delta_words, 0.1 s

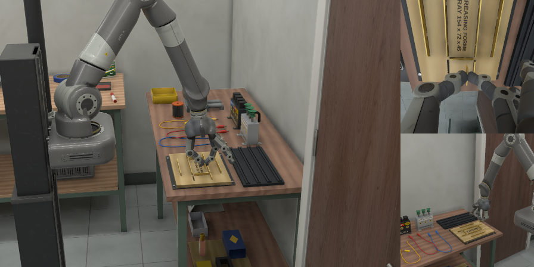R 19 841 1793, 11 99 2, 98 -12 15, 0, tips 0 -11 175, 30 101 174, 0 8 177, -30 98 175. Base. Camera 911, 0 38 93, 100 -1 0

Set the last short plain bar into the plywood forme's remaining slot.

R left 32 down 13 near 10 tipaway 0t500521488i500499500m500466479r500500500 B500500500
